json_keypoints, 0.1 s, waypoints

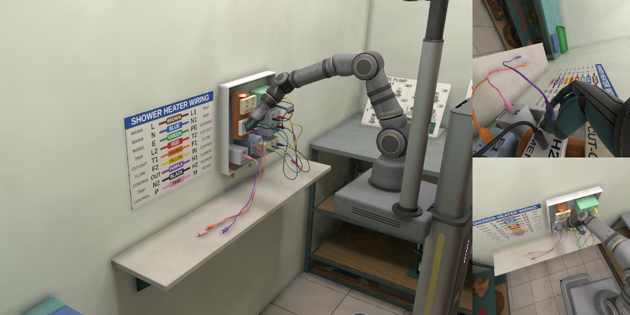R 553 159 278, 50 3 -87, -7 100 0, 1, tips 14 29 90, 15 48 92, 5 37 53. Base. Camera -478 1497 835, 59 -72 -37, -77 -63 1
{"arm": {"points": [492.5, 155.2, 382.1, 553.3, 148.3, 278.3, 551.9, 169.6, 278.3], "thumb": [14.4, 28.7, 90.1], "index": [15.3, 48.0, 91.9], "middle": [5.4, 37.4, 53.0]}, "base": [0.0, 0.0, 0.000]}

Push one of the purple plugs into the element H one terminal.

{"arm": {"points": [502.0, 147.7, 382.5, 563.0, 149.1, 278.6, 559.1, 168.8, 278.5], "thumb": [15.4, 46.7, 79.1], "index": [19.2, 31.0, 80.0], "middle": [5.5, 37.4, 52.9]}, "base": [0.2, 0.4, 0.000]}
